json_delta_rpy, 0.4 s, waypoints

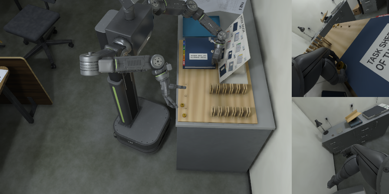R 496 -343 516, 83 20 -53, -5 -91 -41, 81, tips 13 -10 103, 18 89 104, 3 90 105, -11 90 102, -24 88 86. L 489 332 47, 1 -2 -100, -9 100 -2, 10, tips 15 -23 90, 15 -55 92, 5 -37 57, -8 -33 51, -18 -33 46. Base. Camera 765 -1049 1624, -31 48 -82, 89 44 -8

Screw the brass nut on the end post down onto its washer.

{"right": {"position": {"x": 0.1, "y": -0.5, "z": -0.2}, "rotation": {"roll": 0.1, "pitch": 0.0, "yaw": 0.0}}, "left": {"position": {"x": -1.2, "y": -1.5, "z": 1.1}, "rotation": {"roll": -0.3, "pitch": 0.0, "yaw": -19.2}, "grip": 0.00, "thumb": {"thumb_x": 0.2, "thumb_y": -8.3, "thumb_z": -4.2}, "index": {"index_x": 1.7, "index_y": 10.8, "index_z": -4.6}, "middle": {"middle_x": 0.0, "middle_y": 0.0, "middle_z": -2.9}, "ring": {"ring_x": 0.0, "ring_y": -0.9, "ring_z": -2.6}, "little": {"little_x": -0.3, "little_y": -1.0, "little_z": -2.6}}, "base": {"forward": -0.1, "left": 0.0, "turn_left": 0.0}}
